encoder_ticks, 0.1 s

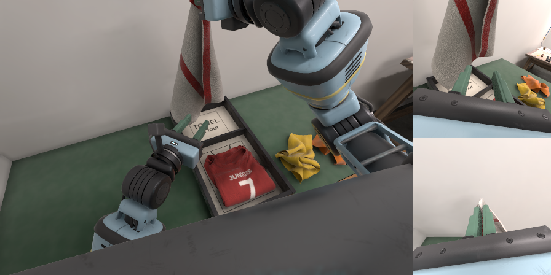R joints 75 24 -31 125 25 -88 35, 552 -125 1277, 92 29 -25, 30 -95 0, 5. L joints 22 -3 -37 118 6 -40 -4, 465 -81 1027, 76 -64 -10, -65 -76 0, 41. Torso joints 483. Base. Head -15 52. Camera 130 -20 1398, 59 -16 -79, -26 -97 0
2900,2321,1698,3467,2332,1049,2446,5,2297,2014,1632,3387,2116,1592,2005,41,483,0,0,2048,1877,2641

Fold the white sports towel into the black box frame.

2900,2321,1698,3467,2333,1050,2445,4,2297,2015,1632,3387,2117,1591,2005,41,483,0,0,2048,1877,2640
